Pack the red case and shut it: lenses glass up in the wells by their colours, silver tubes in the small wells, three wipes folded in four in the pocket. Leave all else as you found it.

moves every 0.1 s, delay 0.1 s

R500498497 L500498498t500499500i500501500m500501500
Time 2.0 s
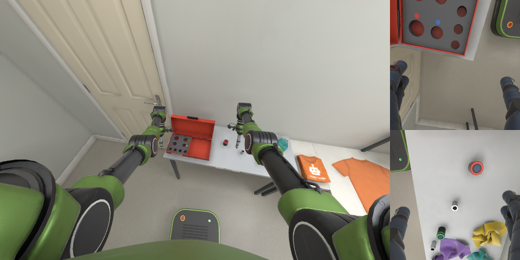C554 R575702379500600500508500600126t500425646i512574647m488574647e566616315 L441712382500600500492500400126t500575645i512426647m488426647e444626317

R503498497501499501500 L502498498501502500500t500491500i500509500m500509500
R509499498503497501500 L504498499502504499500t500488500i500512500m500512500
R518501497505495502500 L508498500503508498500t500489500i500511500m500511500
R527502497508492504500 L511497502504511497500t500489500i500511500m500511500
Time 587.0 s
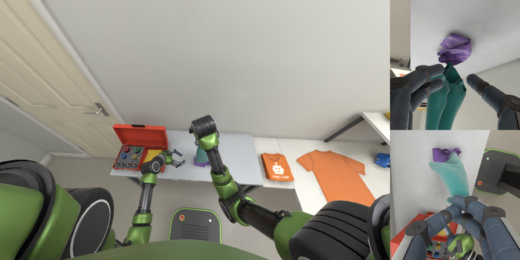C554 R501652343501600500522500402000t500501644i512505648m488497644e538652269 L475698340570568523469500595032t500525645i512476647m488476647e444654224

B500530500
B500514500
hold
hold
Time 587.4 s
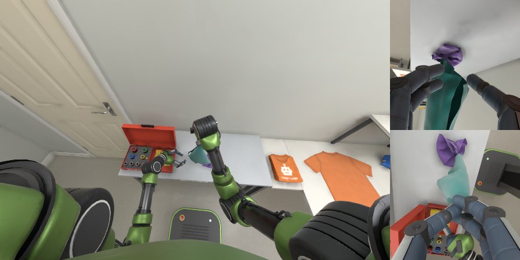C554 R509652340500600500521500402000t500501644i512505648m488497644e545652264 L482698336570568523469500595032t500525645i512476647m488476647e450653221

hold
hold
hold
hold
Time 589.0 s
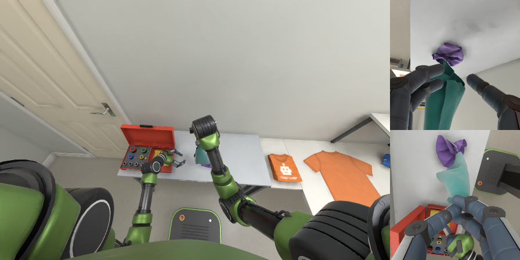C554 R504653341500600500522500402000t500501644i512505648m488497644e540653266 L477700337569568524468500595032t500525645i512476647m488476647e446655221

hold
hold
hold
hold
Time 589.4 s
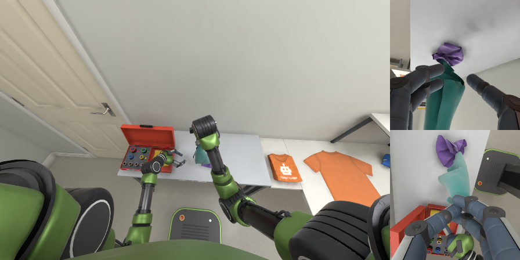C554 R504653341500600500522500402000t500501644i512505648m488497644e540653266 L477700337569568524468500595032t500525645i512476647m488476647e446655221

hold
hold
hold
hold
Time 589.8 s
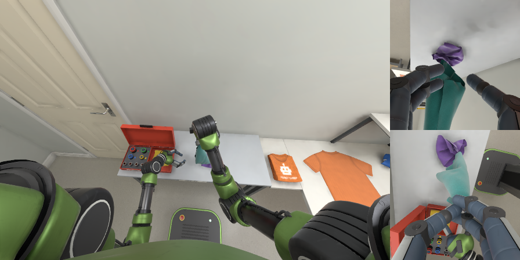C554 R504653341500600500522500402000t500501644i512505648m488497644e540653266 L477700337569568524468500595032t500525645i512476647m488476647e446655221

hold
hold
hold
hold
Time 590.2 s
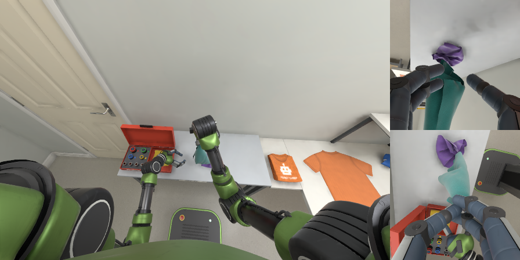C554 R504653341500600500522500402000t500501644i512505648m488497644e540653266 L477700337569568524468500595032t500525645i512476647m488476647e446655221

hold
hold
hold
hold
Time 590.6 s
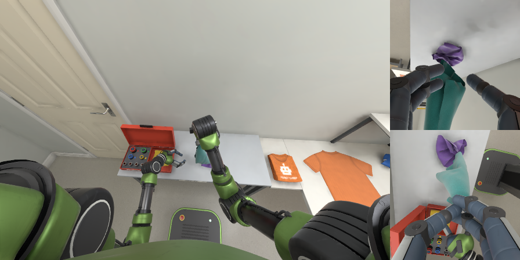C554 R504653341500600500522500402000t500501644i512505648m488497644e540653266 L477700337569568524468500595032t500525645i512476647m488476647e446655221

hold
hold
hold
hold
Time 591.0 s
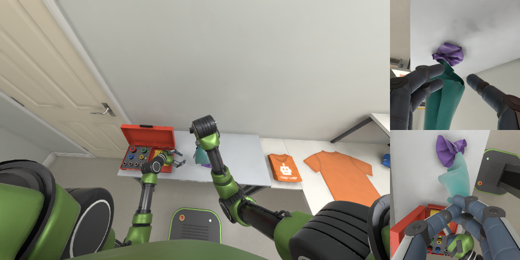C554 R504653341500600500522500402000t500501644i512505648m488497644e540653266 L477700337569568524468500595032t500525645i512476647m488476647e446655221

hold
hold
hold
hold
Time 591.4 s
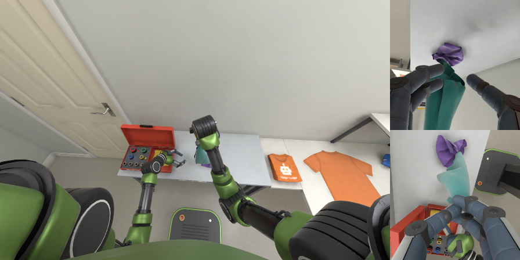C554 R504653341500600500522500402000t500501644i512505648m488497644e540653266 L477700337569568524468500595032t500525645i512476647m488476647e446655221

hold
hold
hold
hold
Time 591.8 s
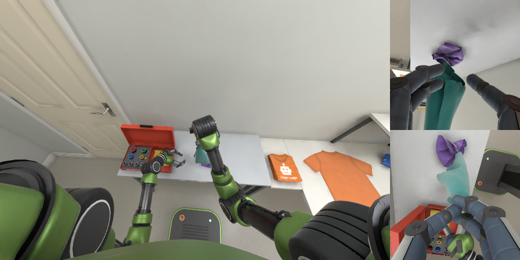C554 R504653341500600500522500402000t500501644i512505648m488497644e540653266 L477700337569568524468500595032t500525645i512476647m488476647e446655221

hold
hold
hold
hold
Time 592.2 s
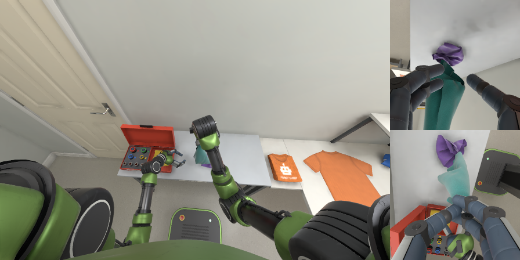C554 R504653341500600500522500402000t500501644i512505648m488497644e540653266 L477700337569568524468500595032t500525645i512476647m488476647e446655221

hold
hold
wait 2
L502499497501497499500m500501500
L503499495502495498500t500494499i500505499m500506499
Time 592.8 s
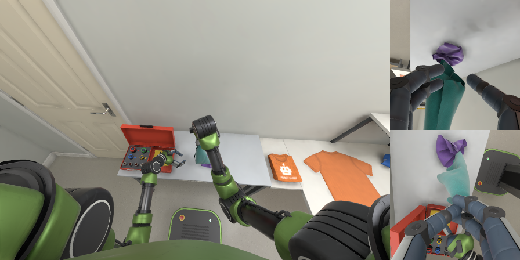C554 R504653341500600500522500402000t500501644i512505648m488497644e540653266 L477700337569568524468500595032t500525645i512476647m488476647e446655221

L505500493503491496500t500497500i500502500m500503500
L507500491504488494500t500492498i500507498m500506498
L508500488505485493500t500501500i500500501m500500501
L509500487506484493500t500502501i500499501m500499501
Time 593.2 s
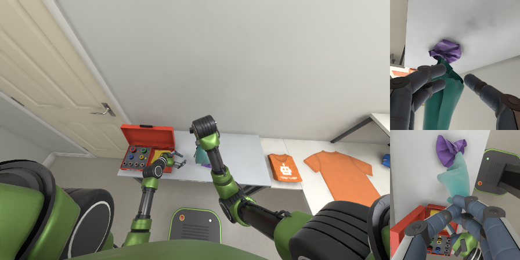C554 R504653341500600500522500402000t500501644i512505648m488497644e540653266 L479700335569563534457498590021t500519644i512481646m488481646e443652213

L508500489506485494500
L508499491505488494500i500499500m500499500
L507499492504490495500
L507500492504491495500
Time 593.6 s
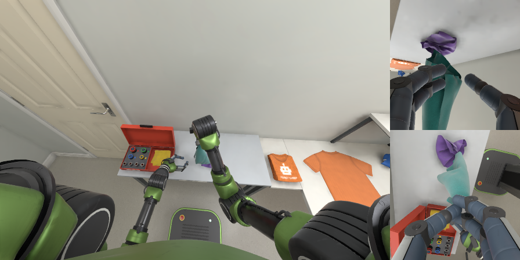C554 R503653341500600500522500402000t500501644i512505648m488497644e540653267 L481700333567556549443497582026t500522645i512479647m488480647e437650208

L508500492504490495500
L508500491505489494500
L508498491505487494500
L509497490506485493500
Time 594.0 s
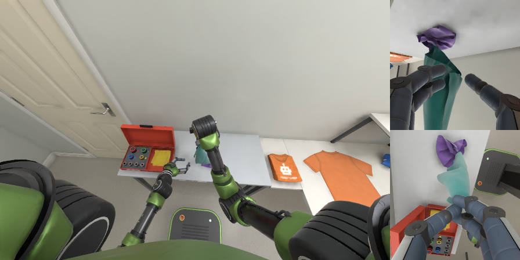C554 R504653341500600500522500402000t500501644i512505648m488497644e540653267 L484700329563549560432497573026t500523645i512479647m488479647e426648208

L510497490507484492500
L509497490508485493500
L508498491506487494500
L507498493504490495500
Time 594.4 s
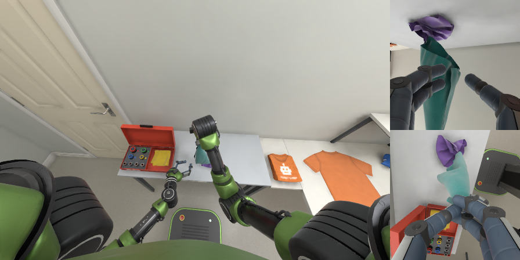C554 R504653341500600500522500402000t500501644i512505648m488497644e540653267 L487700327555540573421498561026t500523646i512479647m488479647e416648215

L505499495503493497500
L503499497502496498500
hold
hold
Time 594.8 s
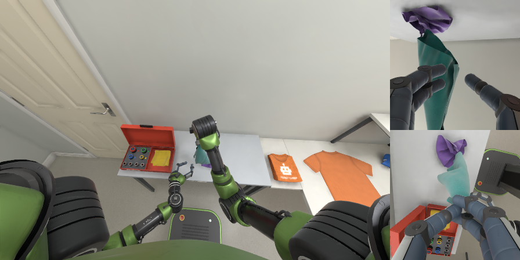C554 R504653341500600500522500402000t500501644i512505648m488497644e540653266 L488699325549534580415500552026t500523646i512479647m488479647e412649222

hold
hold
hold
L503500501
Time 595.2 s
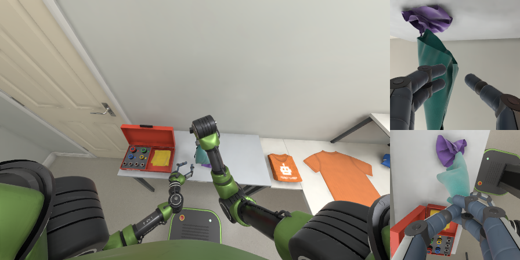C554 R504653341500600500522500402000t500501644i512505648m488497644e540653267 L488699325549534580415500552026t500523646i512479647m488479647e412649222

L505500503
L507500506500501500500
L509500508500502500500
L511500511500502500500
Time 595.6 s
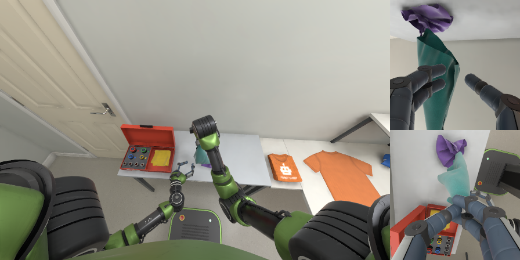C554 R504653341500600500522500402000t500501644i512505648m488497644e540653267 L490699327550534580415500553026t500523646i512479647m488479647e415650223

L512501513500502500500
L511501514
L508501516
L506500516500501500500
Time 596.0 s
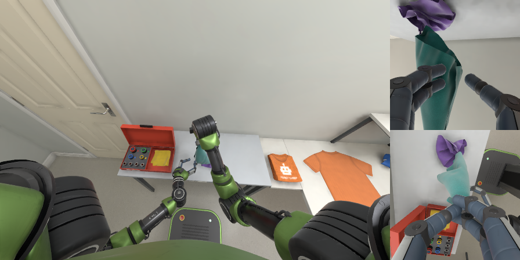C554 R504653341500600500522500402000t500501644i512505648m488497644e540653267 L494700333551534579416500555026t500523646i512479647m488479647e420652224

L505500517
L504500515
L504500513
L502500510
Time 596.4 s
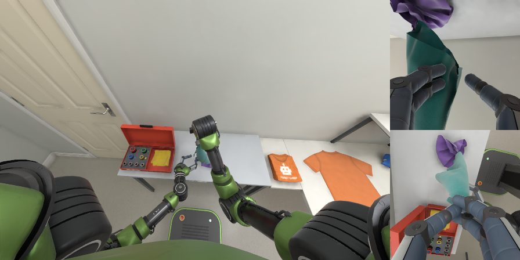C554 R504653341500600500522500402000t500501644i512505648m488497644e540653267 L495700339552534578417500555026t500523646i512479647m488479647e425654226

L502500507
hold
hold
hold
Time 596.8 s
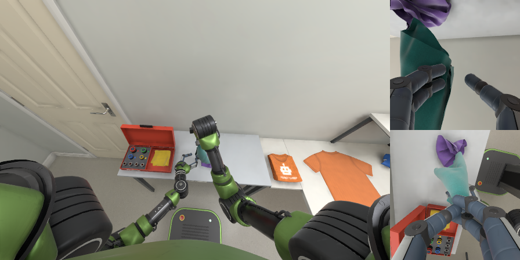C554 R504653341500600500522500402000t500501644i512505648m488497644e540653266 L496700341552534578417500555026t500523646i512479647m488479647e426654227

hold
hold
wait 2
L499499497499502501500t500502500i500497500m500497500
L497499495498504503500
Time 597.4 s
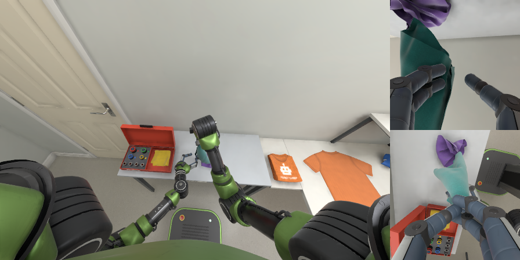C554 R504653341500600500522500402000t500501644i512505648m488497644e540653266 L496700341552534578417500556027t500523646i512478647m488479647e426654226

L494498492496508504500t500502500
L493497489494510505500
L491496488493513505500
L490496488493514506500
